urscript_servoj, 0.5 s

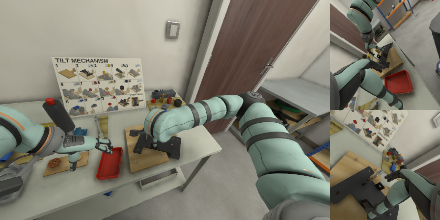R joints 94 64 -75 131 100 -125 159, 489 -171 70, 0 0 -100, 88 -48 0, 81, tips 12 -10 103, 20 89 104, 6 90 105. L joints 83 62 -53 123 111 -74 21, 444 56 111, 0 0 -100, -20 98 0, 81, tips 13 10 103, 18 -89 104, 3 -90 105. Torso joints 135. Base. Head -25 25. Camera 224 -39 464, 66 -39 -64, -41 -90 12
servoj([1.6432, 1.1205, -1.3060, 2.2922, 1.7455, -2.1765, 2.7783]) # right
rq_move(0) # right
set_thumb([0.012, -0.010, 0.103]) # right
set_index([0.020, 0.089, 0.104]) # right
set_middle([0.006, 0.090, 0.105]) # right
servoj([1.4442, 1.0736, -0.9194, 2.1528, 1.9413, -1.2947, 0.3723]) # left
rq_move(0) # left
set_thumb([0.013, 0.010, 0.103]) # left
set_index([0.018, -0.089, 0.104]) # left
set_middle([0.003, -0.090, 0.105]) # left
set_torso([0.135])
set_base([0.000, 0.000, 0.0000])
set_head([-0.4436, 0.4442])

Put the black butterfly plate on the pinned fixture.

servoj([1.6301, 1.1077, -1.3251, 2.2864, 1.7273, -2.1785, 2.8046]) # right
rq_move(19) # right
set_thumb([0.012, -0.002, 0.104]) # right
set_index([0.020, 0.081, 0.105]) # right
set_middle([0.006, 0.082, 0.105]) # right
